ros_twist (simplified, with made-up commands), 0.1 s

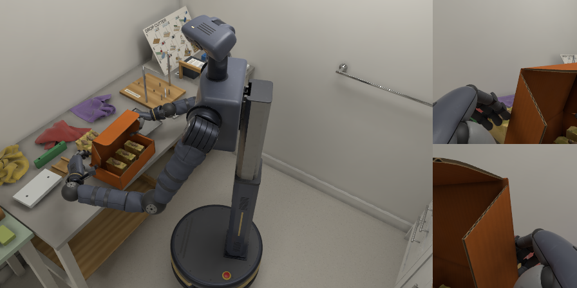R 485 -127 107, 47 64 -61, 86 -16 49, 40, tips 15 21 124, 21 77 125, 4 75 124, -13 72 122, -27 74 110. L 553 122 149, -20 -77 -61, -67 56 -49, 44, tips 15 -17 124, 21 -76 125, 4 -76 125, -12 -77 122, -27 -79 109. Base. Camera -74 1093 1312, 7 -71 -70, -99 -14 4

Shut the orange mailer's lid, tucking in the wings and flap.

right_twist: {linear: {x: 0.000, y: 0.000, z: 0.000}, angular: {x: 0.00, y: 0.00, z: 0.00}}
right_gripper: {position: 0.040}
right_thumb: {thumb_x: 0.005, thumb_y: -0.010, thumb_z: 0.001}
right_index: {index_x: 0.000, index_y: 0.000, index_z: 0.000}
right_middle: {middle_x: 0.000, middle_y: 0.000, middle_z: 0.000}
right_ring: {ring_x: 0.000, ring_y: 0.000, ring_z: 0.000}
right_little: {little_x: 0.000, little_y: 0.000, little_z: 0.000}
left_twist: {linear: {x: 0.000, y: 0.000, z: 0.000}, angular: {x: 0.00, y: 0.00, z: 0.00}}
left_gripper: {position: 0.042}
left_thumb: {thumb_x: 0.000, thumb_y: 0.000, thumb_z: 0.000}
left_index: {index_x: 0.000, index_y: 0.000, index_z: 0.000}
left_middle: {middle_x: 0.000, middle_y: 0.000, middle_z: 0.000}
left_ring: {ring_x: 0.000, ring_y: 0.000, ring_z: 0.000}
left_little: {little_x: 0.000, little_y: 0.000, little_z: 0.000}
cmd_vel: {linear: {x: 0.000, y: 0.000}, angular: {z: 0.00}}
